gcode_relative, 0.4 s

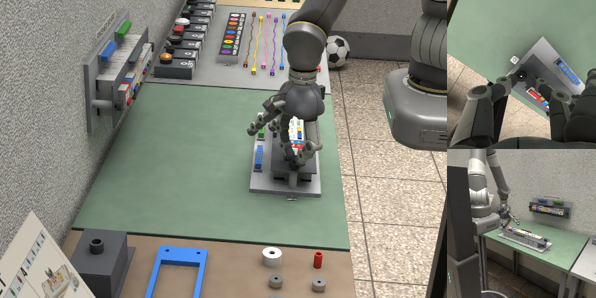R 361 88 101, 0 0 -100, 64 -77 0, 14, tips 0 -20 175, 30 125 157, 0 17 178, -30 122 159. Camera 417 1530 837, 7 -89 -45, -100 -9 4

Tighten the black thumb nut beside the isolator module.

G91 G1 X0.1 Y0.3 Z0.8 A0.0 B0.0 C37.6 S33.0
M100 (thumb) 0.0 -5.9 0.0
M100 (middle) 0.0 4.7 -0.1
